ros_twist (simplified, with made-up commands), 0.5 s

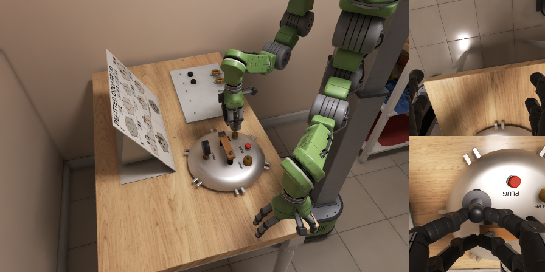R 401 86 915, 1 0 -100, -11 99 0, 13, tips 18 -14 146, 18 14 145, -18 6 142, -18 -5 142. L 356 552 938, 0 -1 -100, 100 -8 0, 126, tips 18 74 147, 18 -74 147, -18 -74 147, -18 74 147. Base. Camera 613 937 1730, -8 -69 -72, -99 15 -3

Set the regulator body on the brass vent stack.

right_twist: {linear: {x: 0.001, y: -0.001, z: -0.022}, angular: {x: 0.00, y: 0.00, z: 0.00}}
right_gripper: {position: 0.000}
right_thumb: {thumb_x: 0.000, thumb_y: 0.000, thumb_z: 0.000}
right_index: {index_x: 0.000, index_y: 0.000, index_z: 0.000}
right_middle: {middle_x: 0.000, middle_y: 0.000, middle_z: 0.000}
right_ring: {ring_x: 0.000, ring_y: 0.000, ring_z: 0.000}
left_twist: {linear: {x: 0.000, y: 0.000, z: 0.000}, angular: {x: 0.00, y: 0.00, z: 0.00}}
left_gripper: {position: 0.126}
left_thumb: {thumb_x: 0.000, thumb_y: 0.000, thumb_z: 0.000}
left_index: {index_x: 0.000, index_y: 0.000, index_z: 0.000}
left_middle: {middle_x: 0.000, middle_y: 0.000, middle_z: 0.000}
left_ring: {ring_x: 0.000, ring_y: 0.000, ring_z: 0.000}
cmd_vel: {linear: {x: 0.000, y: 0.000}, angular: {z: 0.000}}
